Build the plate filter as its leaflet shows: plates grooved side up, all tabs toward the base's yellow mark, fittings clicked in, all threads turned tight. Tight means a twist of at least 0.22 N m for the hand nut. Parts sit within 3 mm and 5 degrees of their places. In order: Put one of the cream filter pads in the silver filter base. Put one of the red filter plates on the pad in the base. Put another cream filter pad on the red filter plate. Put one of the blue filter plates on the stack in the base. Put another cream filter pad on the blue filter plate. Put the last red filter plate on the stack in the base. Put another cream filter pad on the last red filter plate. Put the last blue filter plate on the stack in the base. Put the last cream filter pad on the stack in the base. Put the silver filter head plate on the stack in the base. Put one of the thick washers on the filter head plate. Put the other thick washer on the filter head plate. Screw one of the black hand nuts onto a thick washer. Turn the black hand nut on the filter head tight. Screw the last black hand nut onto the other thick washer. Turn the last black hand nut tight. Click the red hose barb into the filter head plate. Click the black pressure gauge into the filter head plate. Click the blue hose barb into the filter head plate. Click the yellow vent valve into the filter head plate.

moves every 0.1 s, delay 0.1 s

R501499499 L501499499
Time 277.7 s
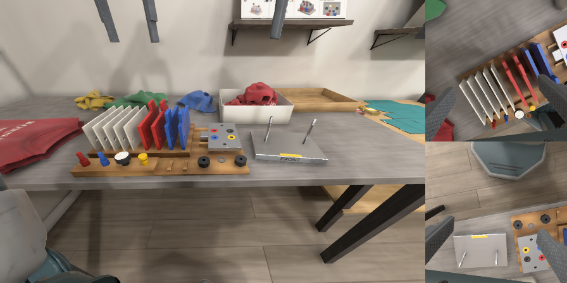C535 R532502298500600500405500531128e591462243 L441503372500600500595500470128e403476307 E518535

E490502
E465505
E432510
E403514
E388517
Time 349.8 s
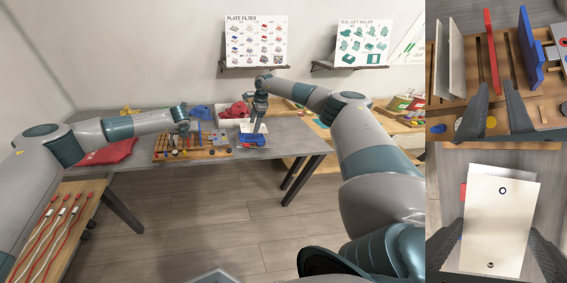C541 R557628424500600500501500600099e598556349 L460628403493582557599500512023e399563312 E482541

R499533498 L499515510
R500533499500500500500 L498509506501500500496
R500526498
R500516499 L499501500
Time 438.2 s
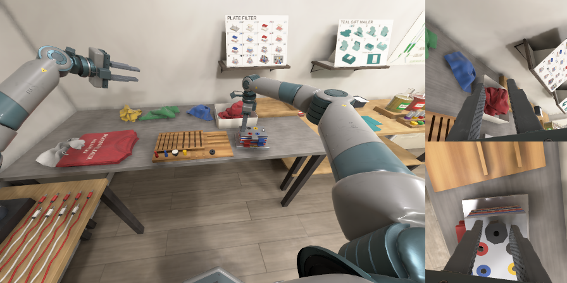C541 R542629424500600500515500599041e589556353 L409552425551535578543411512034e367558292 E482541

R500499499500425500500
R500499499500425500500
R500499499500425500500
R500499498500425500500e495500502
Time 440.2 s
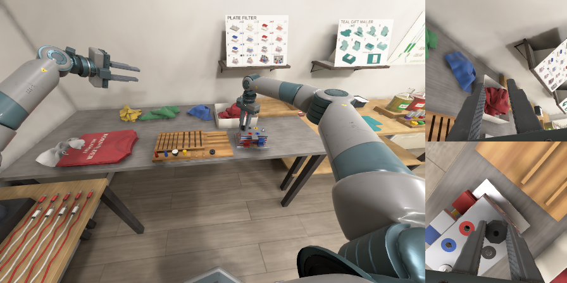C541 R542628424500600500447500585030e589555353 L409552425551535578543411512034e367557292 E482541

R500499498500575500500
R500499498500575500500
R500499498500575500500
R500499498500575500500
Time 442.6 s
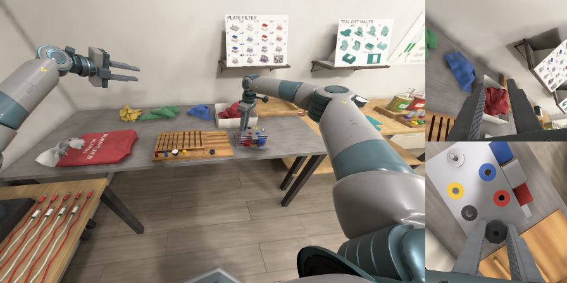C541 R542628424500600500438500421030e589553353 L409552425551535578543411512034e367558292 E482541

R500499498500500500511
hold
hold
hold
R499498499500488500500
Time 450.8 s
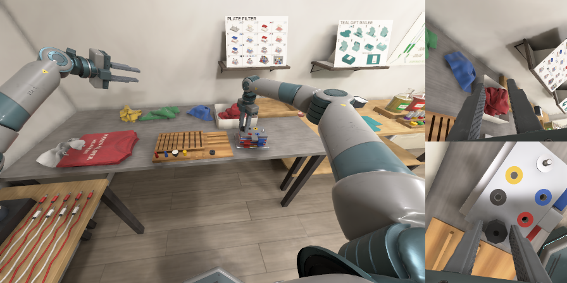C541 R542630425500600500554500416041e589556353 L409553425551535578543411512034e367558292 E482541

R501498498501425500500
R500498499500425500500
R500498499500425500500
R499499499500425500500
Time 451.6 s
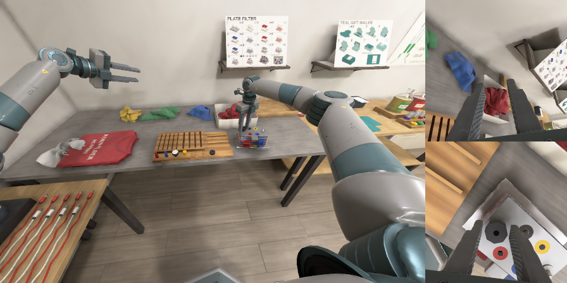C541 R542630424500600500578500563041e590557352 L409553425551535578543411512034e367558292 E482541

R499499499500425500500
R499498499500425500500
R500498498500424500500
R501498498500425500500
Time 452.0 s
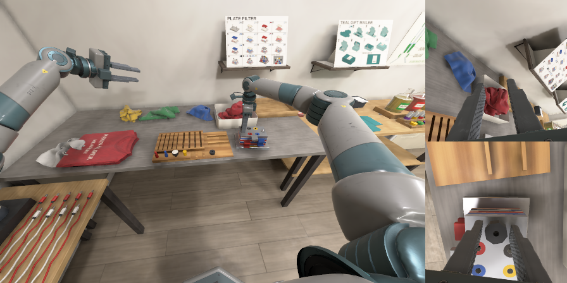C541 R542630424499600500504500600041e589557353 L409553425551535578543411512034e367558292 E482541

R501499498500425500500
R500499499501425500500
R499499499501425500500
R499499499501425500500
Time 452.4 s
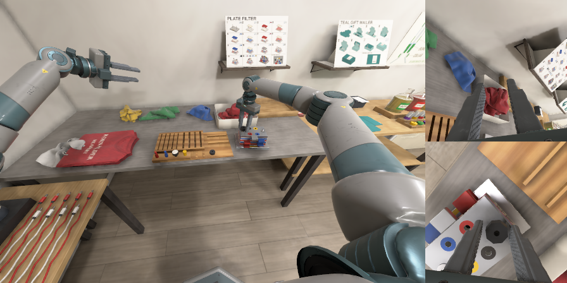C541 R542630424500600499428500569041e589557353 L409553425551535578543411512034e367558292 E482541

R500499498500429499500
R500499498500448499500
R500498499500471499478
R500498499
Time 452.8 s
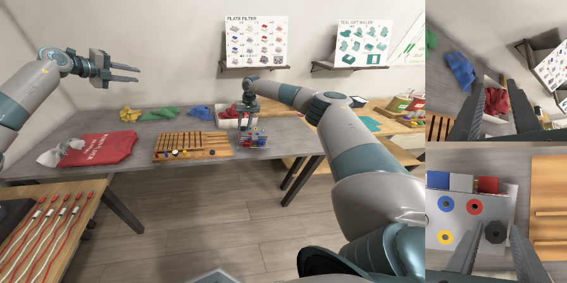C541 R542630424500600500400500498041e589558353 L409553425551535578543411512034e367558292 E482541

R500498499500497500500
hold
R500498499500503500500
R500498499500522500500e495498502
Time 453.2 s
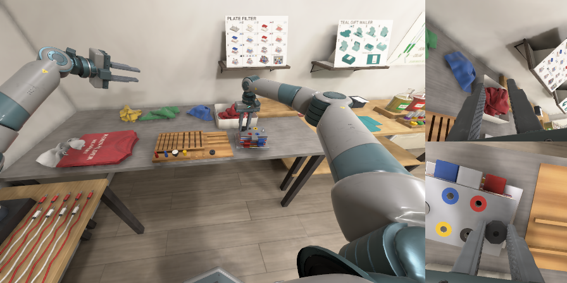C541 R542630424500600499401500488031e589558353 L409553425551535578543411512034e367558292 E482541

R500498499500543500500
R500498499500560500500
R500498499500567500500
R500498499500569500500
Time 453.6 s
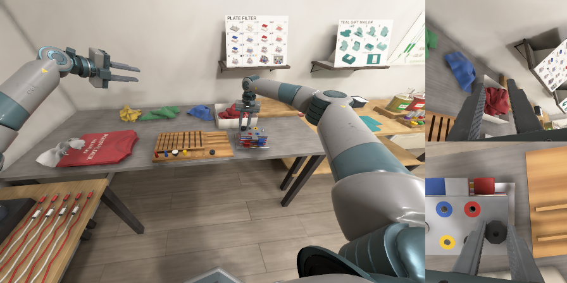C541 R542629424500600499403500525031e589557353 L409552425551535578543411512034e367558292 E482541

R500498499500570500500
R500498499500570500500
R500498499500570500500
R500498498500570500500e495498502 Le504501504
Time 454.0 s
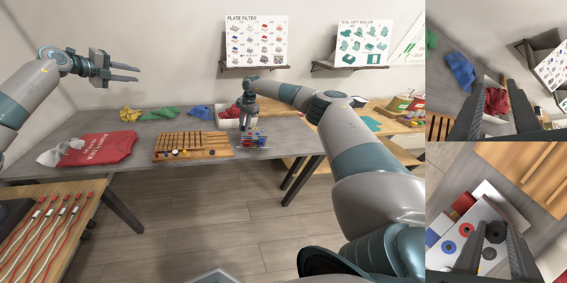C541 R542629424500600500449500586031e589557353 L409552425551535578543411512034e367558292 E482541

R500498498500570500500
R500498498500570500500
R500498498500570500500
R500498498500570500500
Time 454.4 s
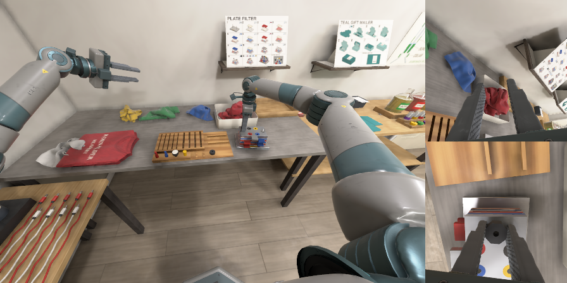C541 R542630424500600500525500597031e589557352 L409553425551535578543411512034e367559292 E482541

R500498498500570500500
R500498498500570501500
R500498498500570501500
R500498498500570501500e495498502 Le504501504
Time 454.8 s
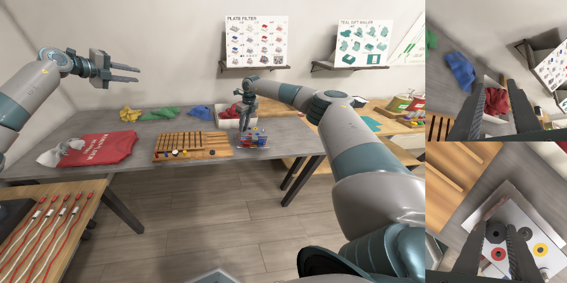C541 R542630424500600500586500551031e589557352 L409553425551535578543411512034e367559292 E482541

R500498498500570501500
R500498498500570501500
R500498498500570501500
R500498498500571501500
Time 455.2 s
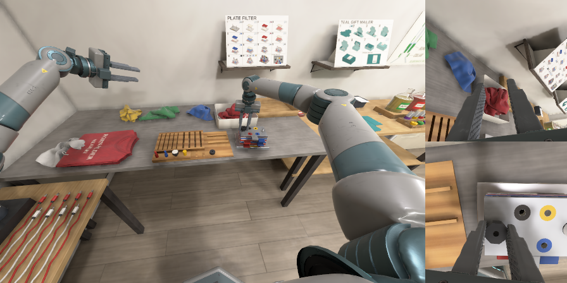C541 R542630425500600500597500476031e589555352 L409552425551535578543411512034e367558292 E482541

R499498498500571501500
R499498498500571501500
R499498498500571500500
R499498498500571500500
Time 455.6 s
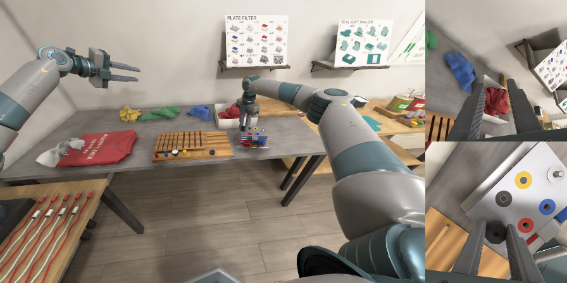C541 R542630424500600500552500415031e589555352 L409552425551535578543411512034e367558292 E482541

R499498498500568500500e494497501
R499498498500550500500
R499498498500529500500
R499498498500513500500
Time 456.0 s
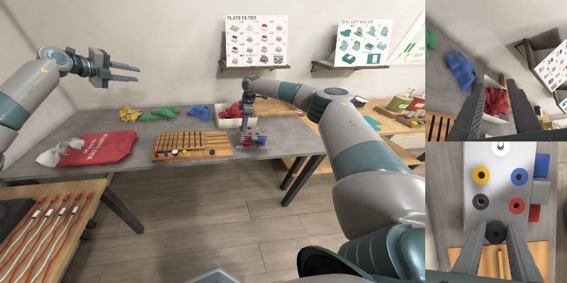C541 R542629424501600500483500401031e589554353 L409552425551535578543411512034e367558292 E482541

hold
hold
hold
hold
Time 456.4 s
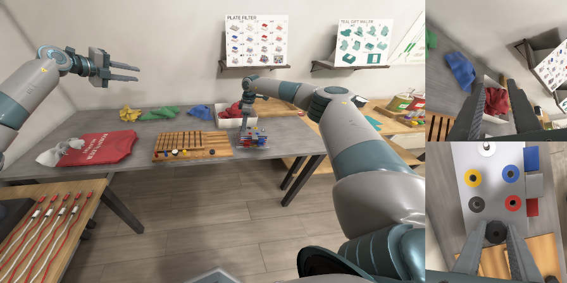C541 R542629424501600500473500404031e589554353 L409552425551535578543411512034e367558292 E482541

R499498498500501500513
hold
hold
R500499499
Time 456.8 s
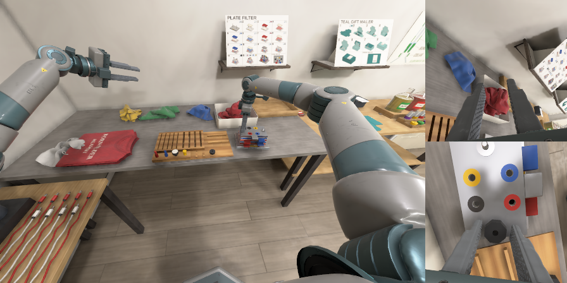C541 R542629424501600500473500404044e589554353 L409552425551535578543411512034e367558292 E482541

R501495499
R500488499500499500500
R496479496500492500500
R488474492500481500500
R475482483500468500500
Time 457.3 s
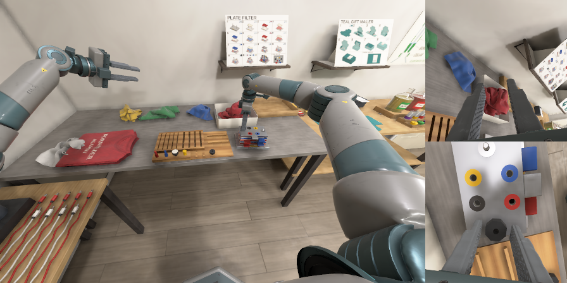C541 R542626424501600500474500403044e589552353 L409552425551535578543411512034e367558292 E482541

R460498475500457500500
R449515468500449500500
R442526464500446500500
R439530462500445500500
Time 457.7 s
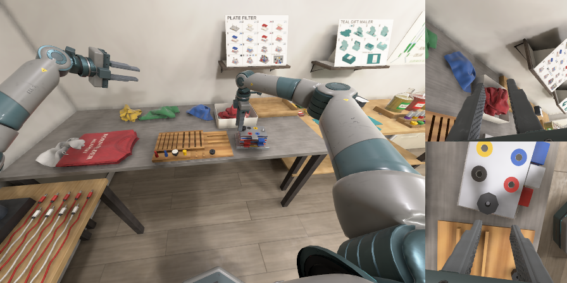C541 R532624418501600500516500401044e587551353 L409552425551535578543411512034e367558292 E482541

R437531460500445501500
R438530461500445501500
R440530462500446501500
R447526467500453500500
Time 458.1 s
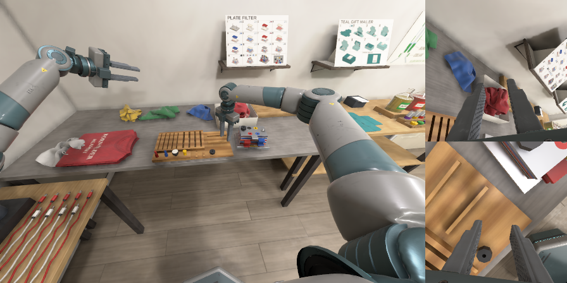C541 R512634406500600501571500429044e581556355 L409552425551535578543411512034e368558292 E482541

R459521474500463500500e471510506
R473513482500476500500
hold
R495502495
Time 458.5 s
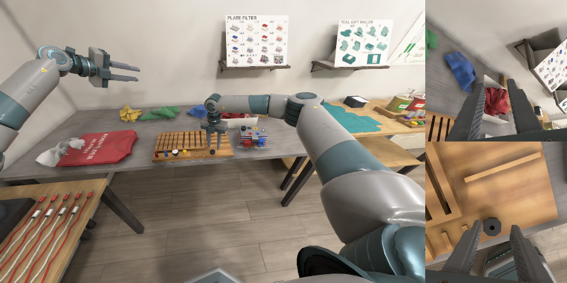C541 R497642397501600501595500469044e572560357 L409552425551535578543411512034e368558292 E482541

hold
hold
hold
R501506499499500501500
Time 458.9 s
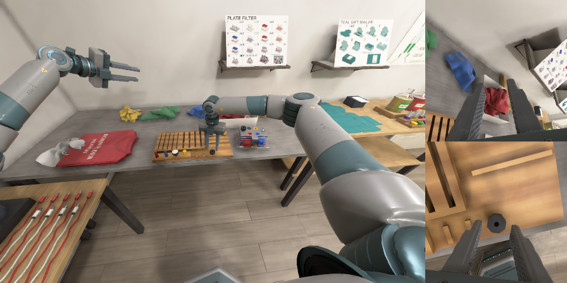C541 R496643396500600501596500472044e571560357 L409552425551535578543411512034e367558292 E482541

R501513500
R502519500
R501521500
R501517500
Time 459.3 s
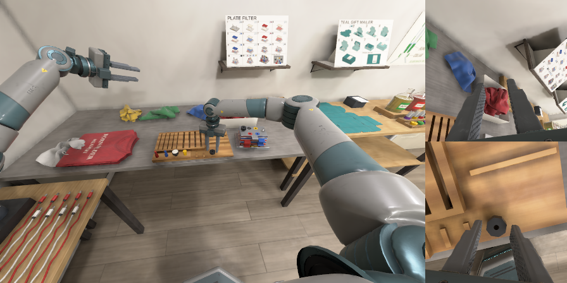C541 R496647396499600499596500472044e571563357 L409552425551535578543411512034e367558292 E482541

R500512499500500500494
R500506499
hold
hold
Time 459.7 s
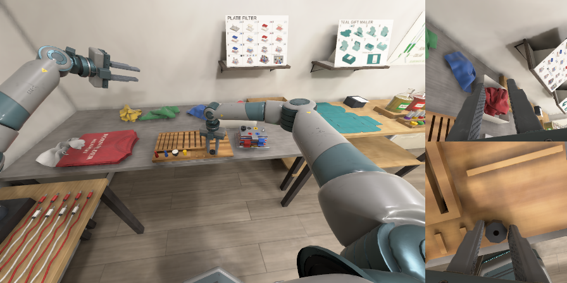C541 R496651396500600499596500472038e570565357 L409552425551535578543411512034e368558292 E482541

R500499499500500500482
hold
hold
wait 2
R501496499
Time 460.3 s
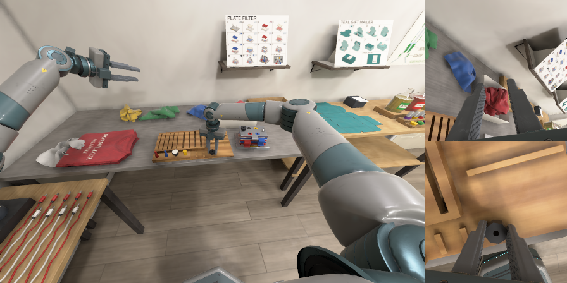C541 R496652396500600499596500472030e570566357 L409552425551535578543411512034e368558292 E482541

R502493500501498500500
R507487502501492500500
R514482504500483500500
R524477508500470500500
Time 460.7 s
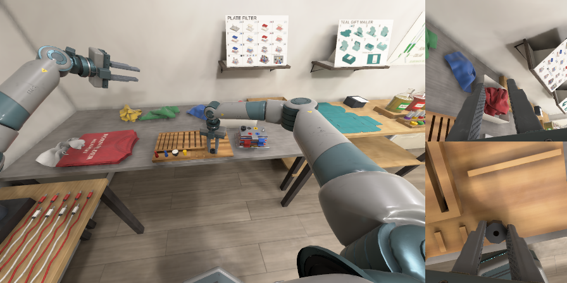C541 R497649396500600500597500477030e571565357 L409552425551535578543411512034e368558292 E482541

R533474511500459500500
R539472514500452500500
R541472515500449500500
R541472515500448500500
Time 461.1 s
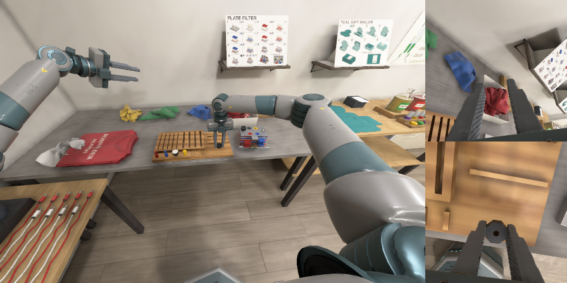C541 R507641401499600500598501521030e578561356 L409552425551535578543411512034e367558292 E482541

R541473515500448499500
R541472516500447499500
R541472516500447499500
R542472516500447500500e518487493
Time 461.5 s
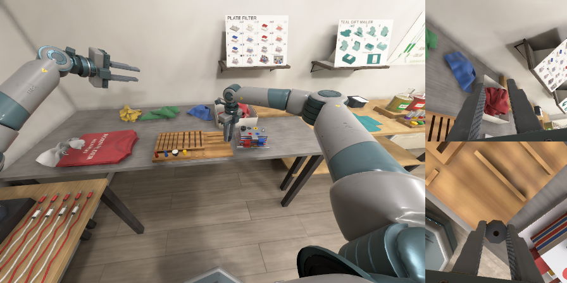C541 R520633406500600499569500572030e586557354 L409552425551535578543411512034e367558292 E482541

R542473515500447500500
R543476515500447500500
R545481516500447499500
R546485517500447500500
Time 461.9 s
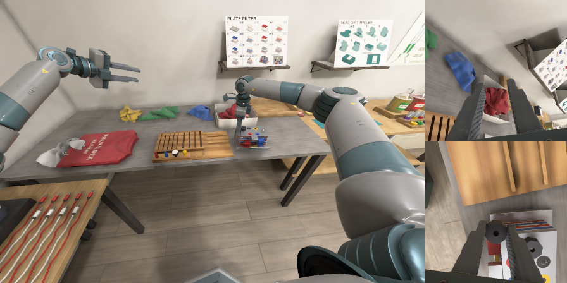C541 R534625412500600499517501599030e593553351 L409553425551535578543411512034e367559292 E482541

R547489518500447500500
R547491518501447500500
R548492518501447500500
R548492518501447499500
